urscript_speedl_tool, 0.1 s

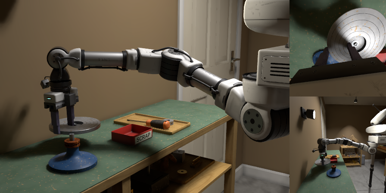R -262 327 1087, 2 100 2, 46 -3 89, 58. Base. Camera 405, 0 21 98, 100 1 0

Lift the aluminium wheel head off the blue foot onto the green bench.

speedl(in_tool([0.008, 0.007, 0.099, 0.00, 0.00, 0.00]), a=5)
rq_move(149)
set_base([0.000, 0.000, 0.00])
